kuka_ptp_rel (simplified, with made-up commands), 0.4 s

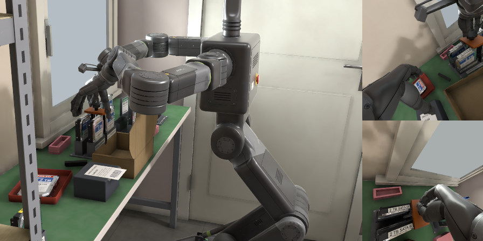R joints 91 -4 -93 75 -125 101 -67, 523 76 944, 1 1 -100, 82 -58 0, 0, tips 25 49 118, 22 56 124, 4 69 127, -13 62 121, -28 57 109. L joints 89 79 -82 135 60 -76 63, 402 300 991, 0 0 -100, -100 -7 0, 92, tips 15 7 124, 21 -100 125, 4 -101 125, -13 -101 121, -27 -97 106. Torso joints 291. Base. Camera -247 1502 1452, 26 -91 -33, -96 -29 5

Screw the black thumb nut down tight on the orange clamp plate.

R: PTP_REL {A1 0.28, A2 -1.33, A3 0.08, A4 -2.51, A5 0.18, A6 -0.43, A7 -1.18}
R: GRIP(53.5)
R: SET_thumb({thumb_x -2.3, thumb_y -37.7, thumb_z 4.9})
R: SET_index({index_x 0.8, index_y 31.3, index_z 3.4})
R: SET_middle({middle_x 0.0, middle_y 24.6, middle_z 1.7})
R: SET_ring({ring_x -0.7, ring_y 19.6, ring_z 0.4})
R: SET_little({little_x -0.2, little_y 23.8, little_z 1.3})
L: PTP_REL {A1 -0.18, A2 0.15, A3 -0.11, A4 -0.57, A5 0.09, A6 0.55, A7 -0.51}
L: GRIP(92.2)
SET_base({forward -0.3, left -0.5, turn_left -0.10})
